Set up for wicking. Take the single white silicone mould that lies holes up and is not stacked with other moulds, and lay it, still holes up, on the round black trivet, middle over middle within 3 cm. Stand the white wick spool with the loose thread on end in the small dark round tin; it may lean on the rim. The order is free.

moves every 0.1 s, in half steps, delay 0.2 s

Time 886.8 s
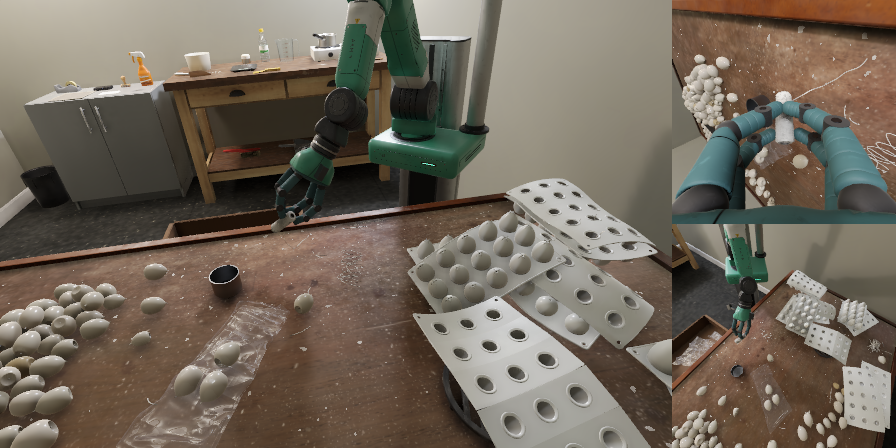C533 R469604419445579474577560522000t518493646i518506646m482518647r482483647e528495477

R467500475473528481500
R467502475473528481500
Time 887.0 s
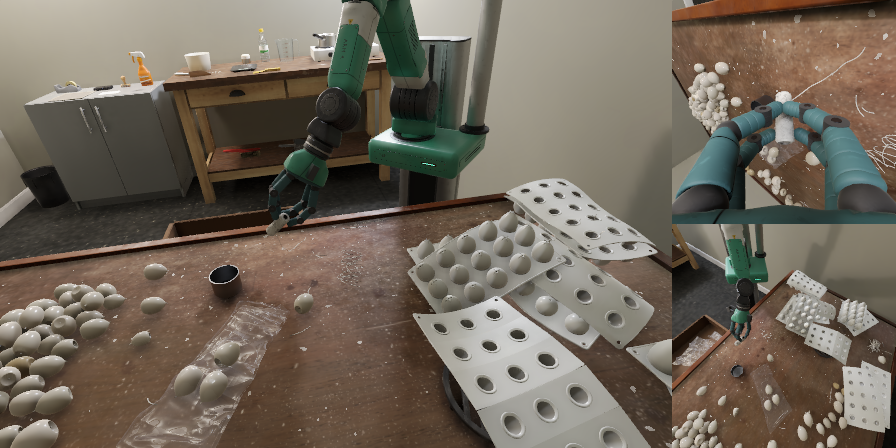C533 R466603417447580472581557509000t518493646i518506646m482518647r482483647e526496477

R467502475473528481500
R467500475474528483500
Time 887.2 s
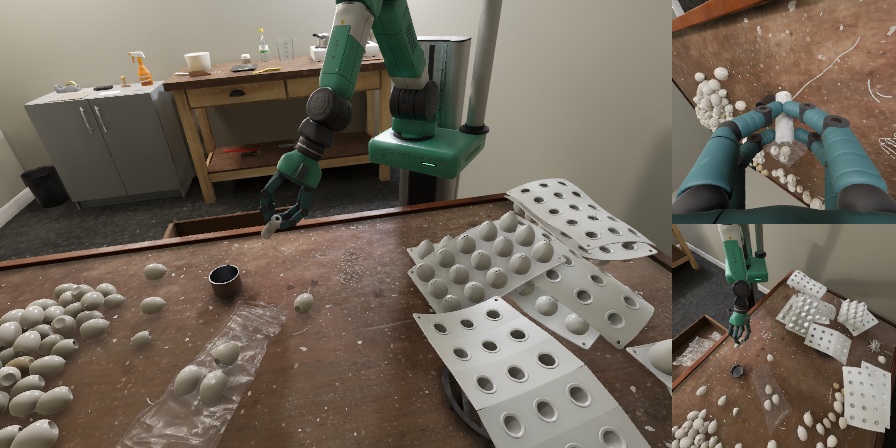C533 R463604415449581469585552496000t518493646i518506646m482518647r482483647e523497476

R468502472474528483500
R465502471474528483500
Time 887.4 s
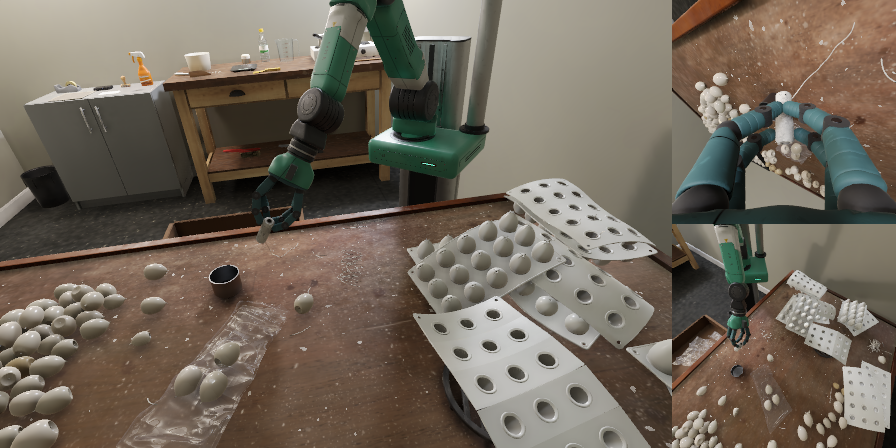C533 R460604412451581467587546483000t518493646i518506646m482518647r482483647e521499476

R465502471475528480500
R464502470475528480500
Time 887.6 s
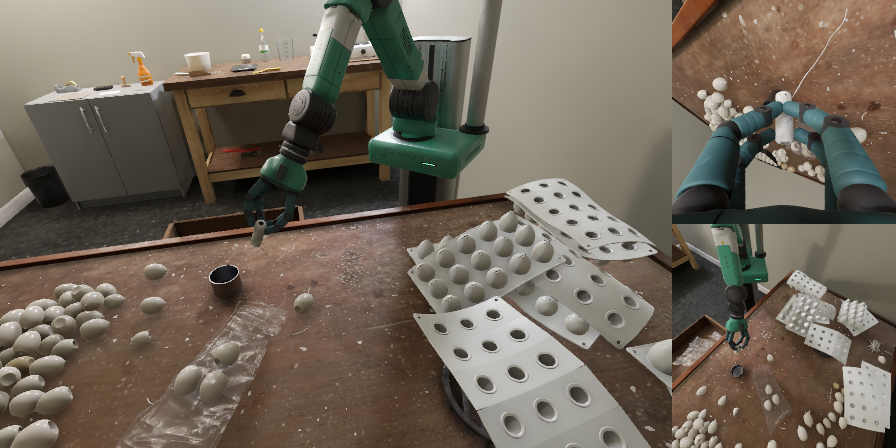C533 R457604409453581465587539471000t518493646i518506646m482518647r482483647e519501475

R463502468475528480500
R463506468475528480500
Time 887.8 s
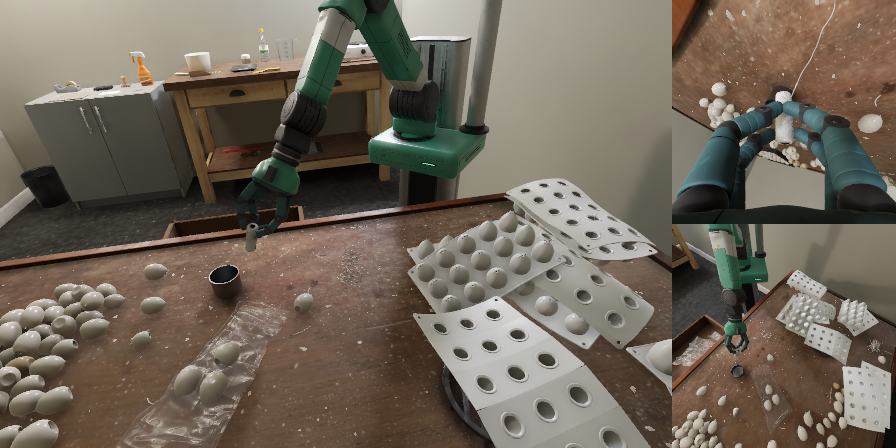C533 R453604406455581462587530459000t518493646i518506646m482518647r482483647e516503474

R461504467477528479500
R462504469478526481500
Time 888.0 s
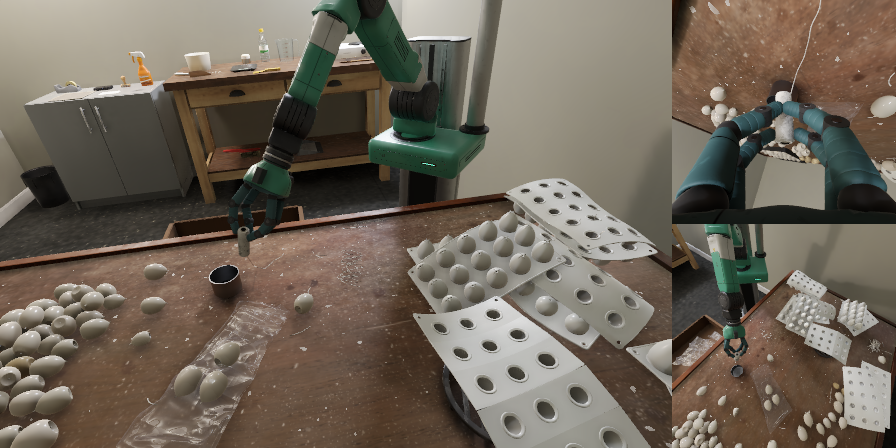C533 R450605403456580460584520450000t518493646i518506646m482518647r482483647e514505473

R464502470480522481500
R474502478485516486500
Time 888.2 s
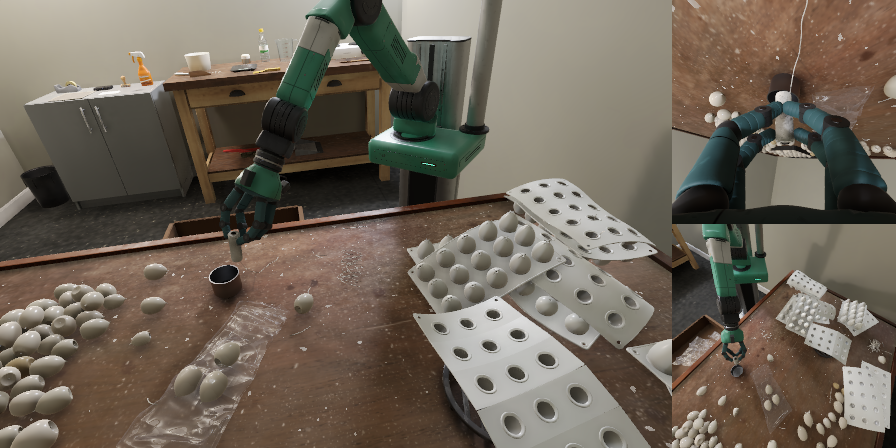C533 R446605400458580458580511441000t518493646i518506646m482518647r482483647e511508472

R482502485490512490500
hold
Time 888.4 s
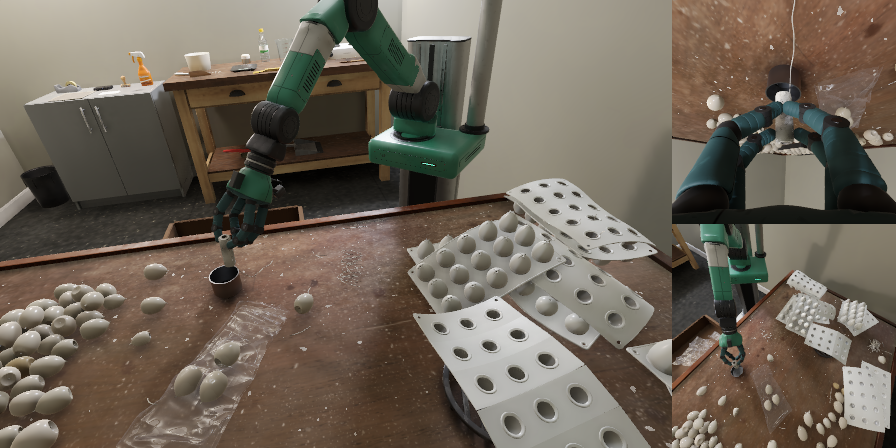C533 R443606398460580456577503436000t518493646i518506646m482518647r482483647e508510471

hold
R500500500
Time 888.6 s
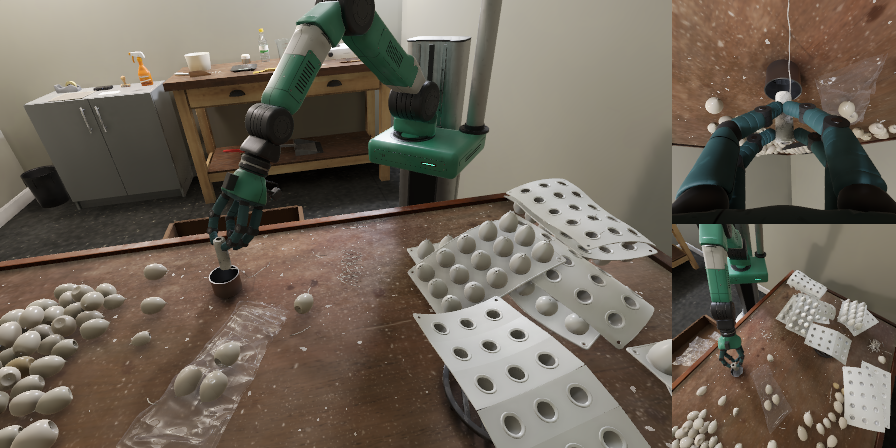C533 R442606397460580455575500434000t518493646i518506646m482518647r482483647e508511471

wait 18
R500502500
R501506502
R502514503
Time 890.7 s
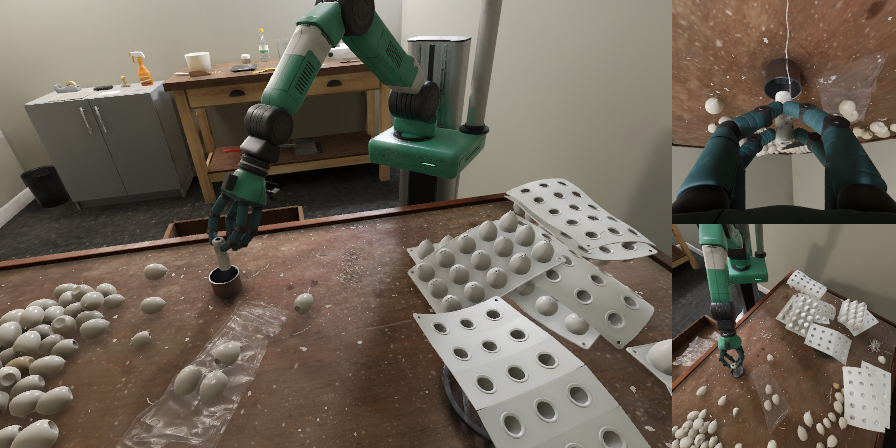C533 R442606397460580455575500434000t518493646i518506646m482518647r482483647e508511471

R502530503
R501542502
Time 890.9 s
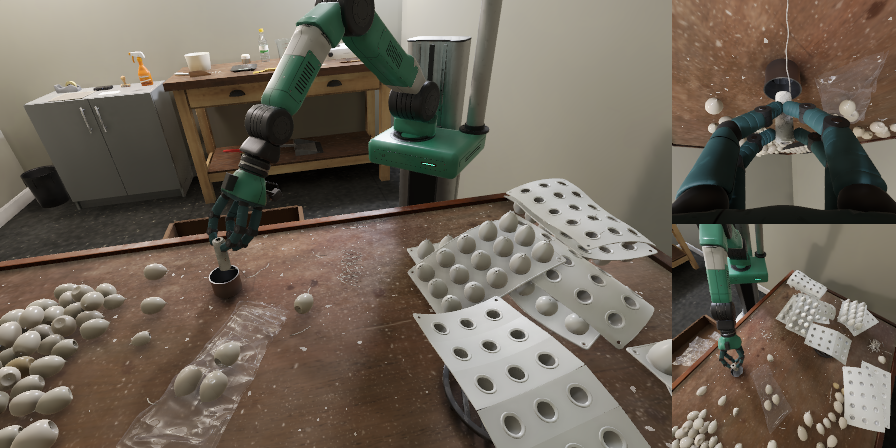C533 R442606397460580455575500434000t518493646i518506646m482518647r482483647e508511471

R501546502
R500538500
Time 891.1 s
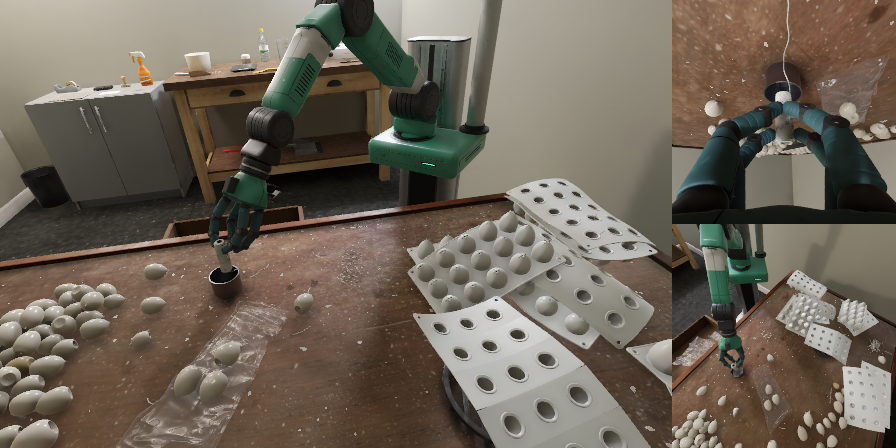C533 R443610397460580455575500434000t518493646i518506646m482518647r482483647e507513469

R500530500
R500522500i500498499r500505498
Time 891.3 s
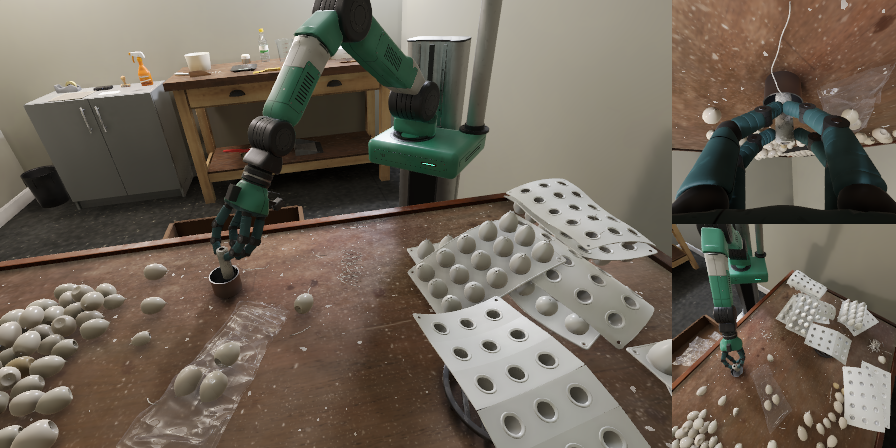C533 R443614397460580455575500434000t518493646i518506646m482518647r482483647e505515468

Rt500497500i500503500m500497499r500502499
Rt500487501i500513501m500504500r500495500
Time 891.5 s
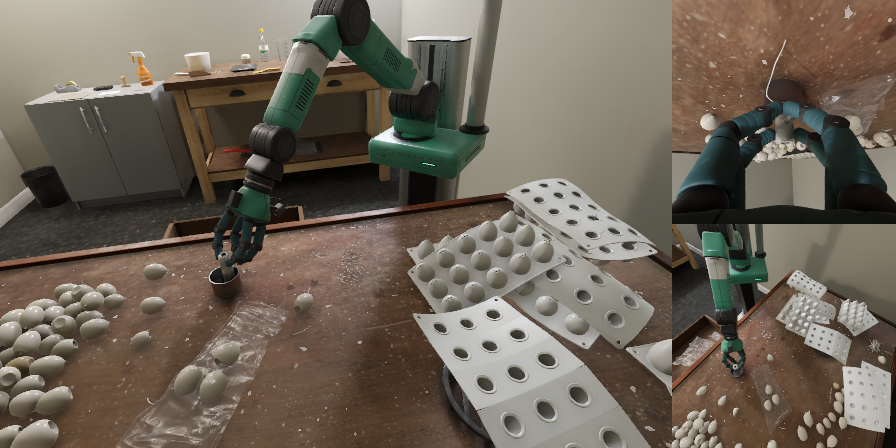C533 R443617397460580455575500434000t518493646i518506646m482518647r482483647e505516468

Rt500482501i500519501m500508500r500491500
R500500500t500485501i500517501m500509500r500491500
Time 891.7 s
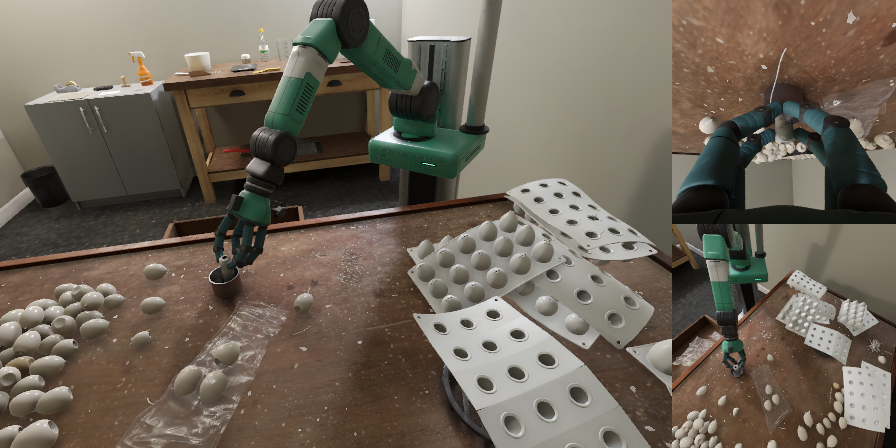C533 R443618397460580455575500434001t518491646i518508646m482519647r482482647e505517467

Rt500492500m500506500r500495500
Rm500502500r500498500
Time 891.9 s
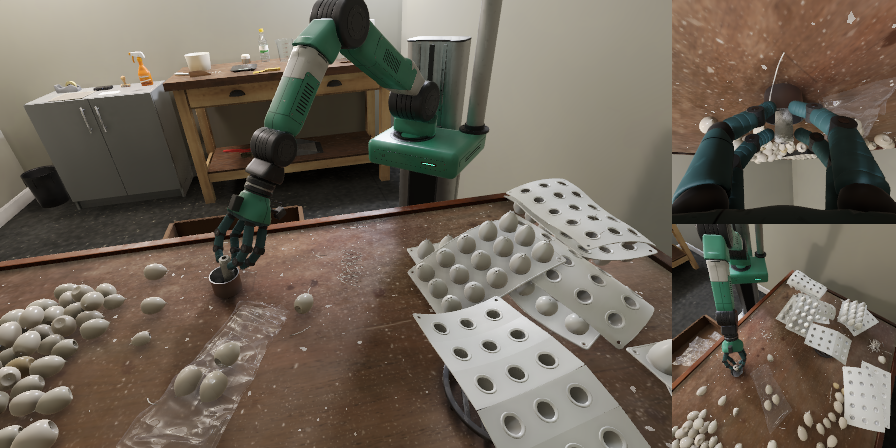C533 R443618397460580455575500434026t518478647i518520647m482523647r482476647e505516467

hold
hold
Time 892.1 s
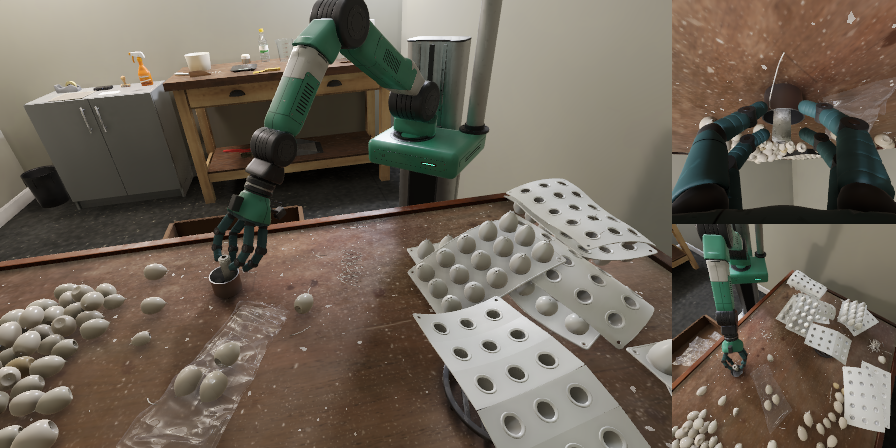C533 R443618397460580455575500434036t518473647i518526647m482527647r482473647e505517467

hold
hold
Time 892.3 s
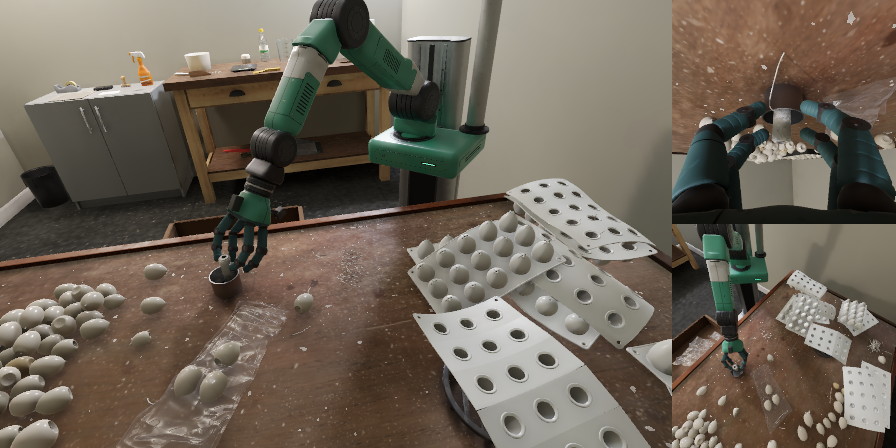C533 R443618397460580455575500434038t518473647i518527647m482527647r482473647e505517467

R502490503t500498500i500502500m500502500r500498500
R506480506t500495500i500506500m500505500r500494500
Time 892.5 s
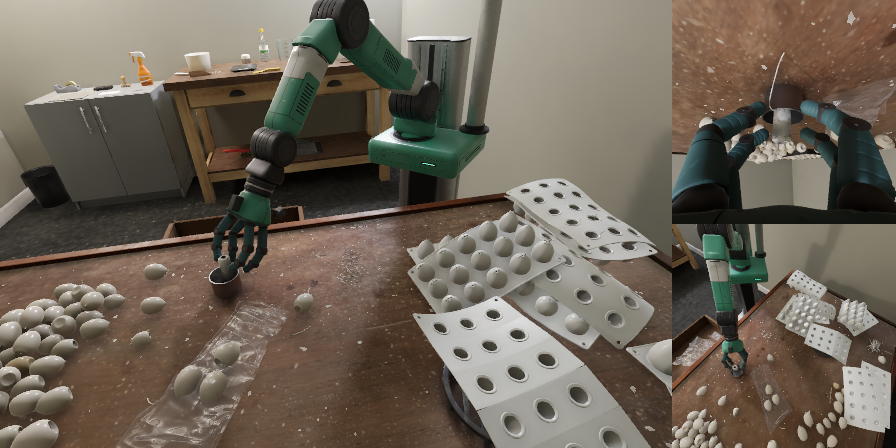C533 R443618397460580455575500434038t518473647i518527647m482527647r482473647e505517467

R510460513t500483500i500517500m500517500r500483500
R515446519t500481500i500519500m500519500r500481500
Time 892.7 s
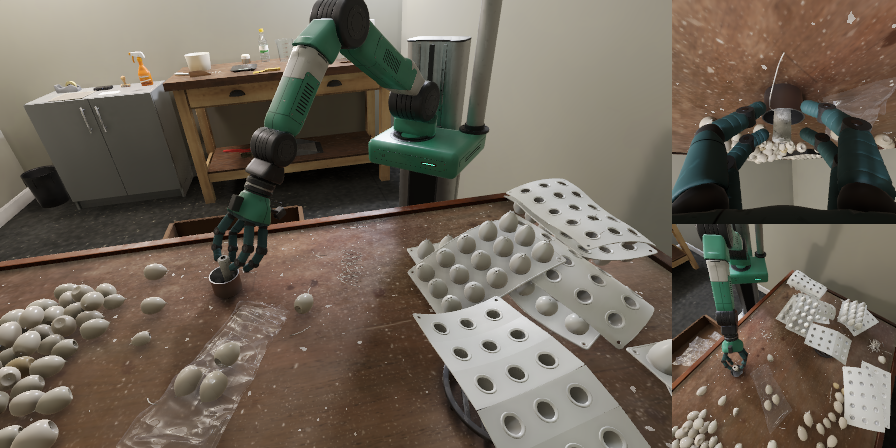C533 R443617398460580455575500434040t518472647i518528647m482528647r482472647e505515468

R521428525
R526420529
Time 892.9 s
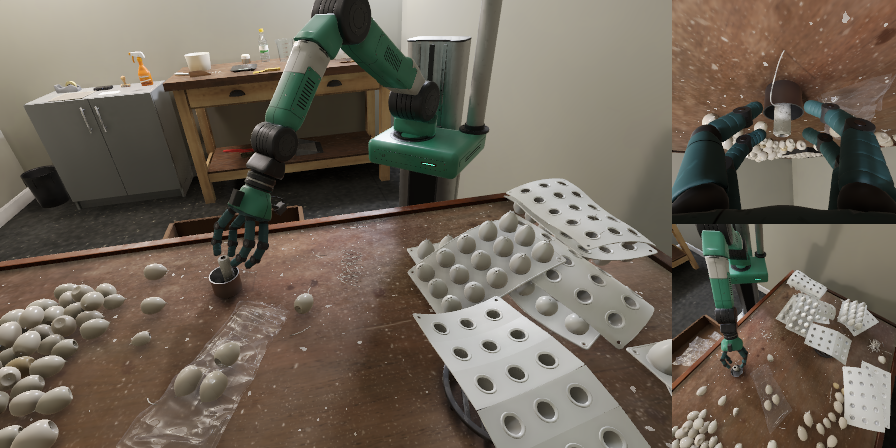C533 R444613399460580455575500434060t518461647i518537647m482537647r482463647e507511471

R530412533
R531408535
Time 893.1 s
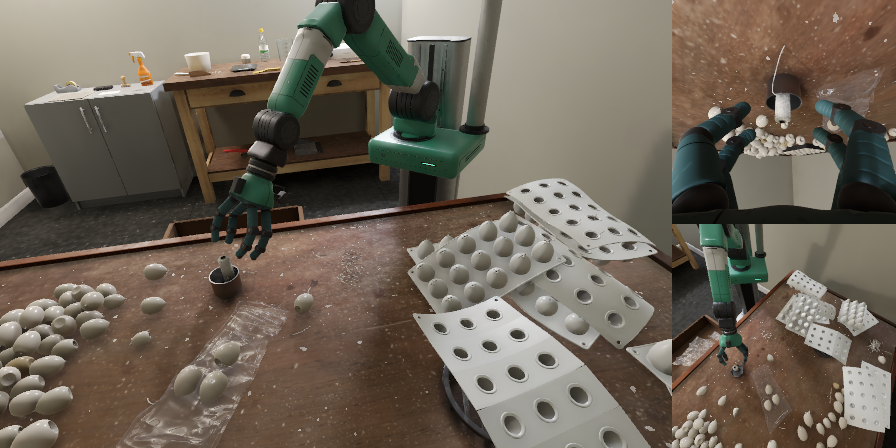C533 R446605401460580455575500434077t518453647i518546647m482546647r482454647e511506474

R531414535
R526428529
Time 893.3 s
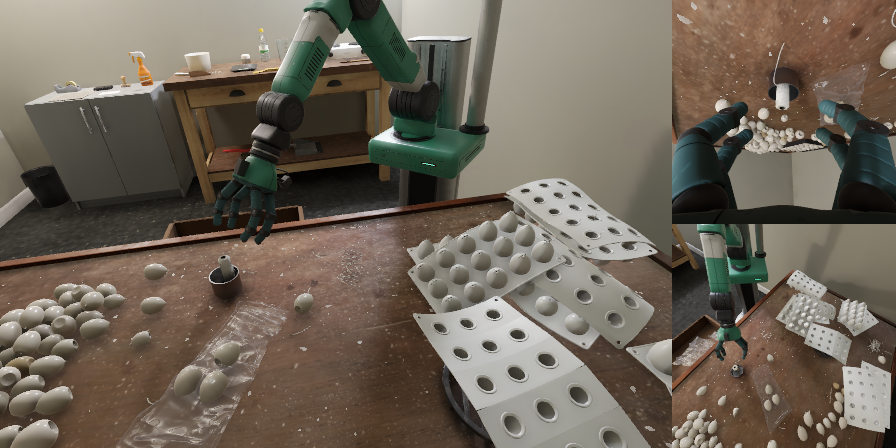C533 R449597405460580455575500434079t518452647i518547647m482547647r482453647e515499480

R518450520
R511468512
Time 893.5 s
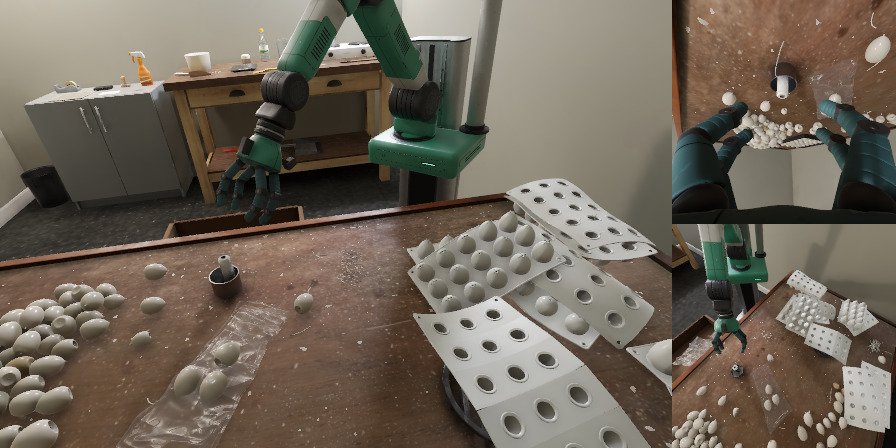C533 R452588408460580455575500434079t518452647i518548647m482548647r482452647e519495484

R506486506
R501494502
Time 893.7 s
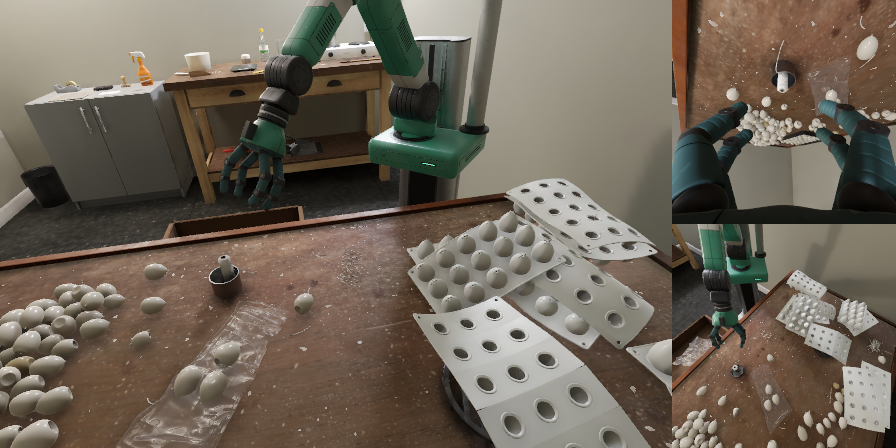C533 R454584410460580455575500434079t518452647i518548647m482548647r482452647e521493486

hold
hold
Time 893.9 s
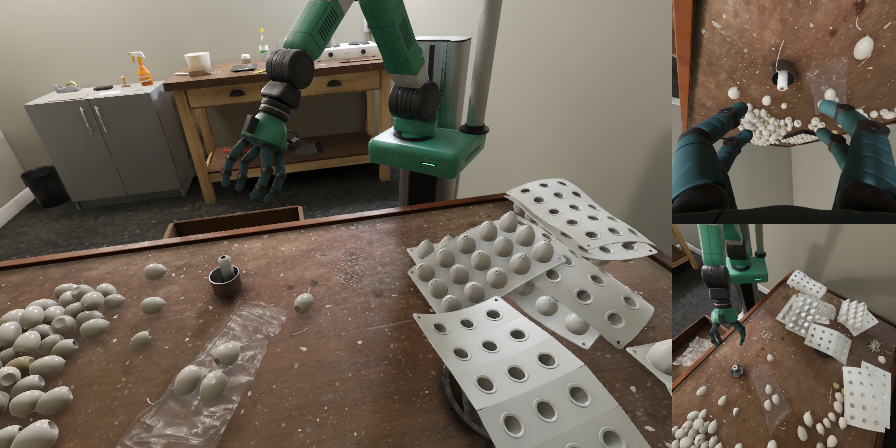C533 R454583410460580455575500434079t518452647i518548647m482548647r482452647e522492487

hold
hold
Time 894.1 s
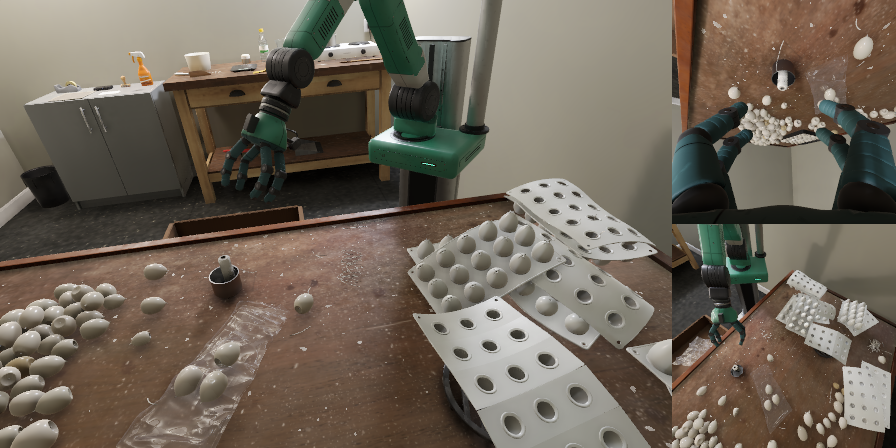C533 R454583410460580455575500434079t518452647i518548647m482548647r482452647e522492487

hold
hold
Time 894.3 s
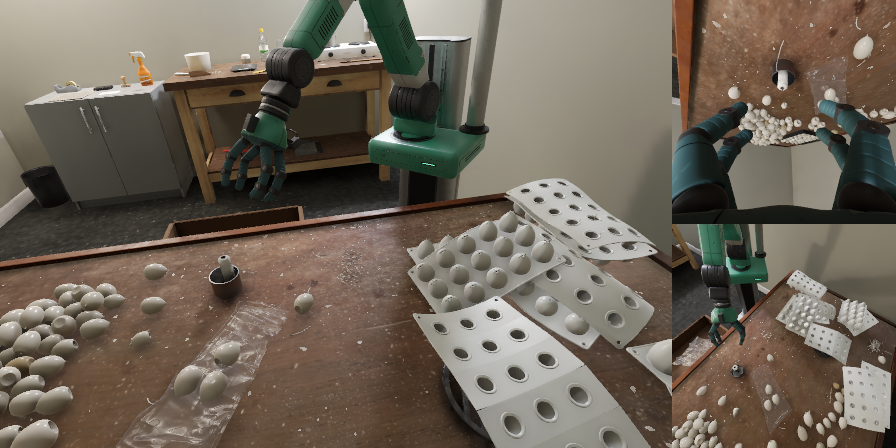C533 R454583410460580455575500434079t518452647i518548647m482548647r482452647e522492487

hold
hold
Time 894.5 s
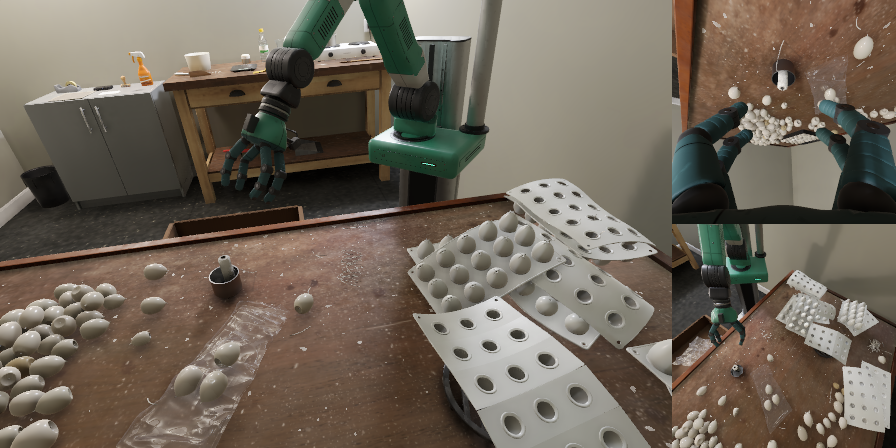C533 R454583410460580455575500434079t518452647i518548647m482548647r482452647e522492487

hold
hold
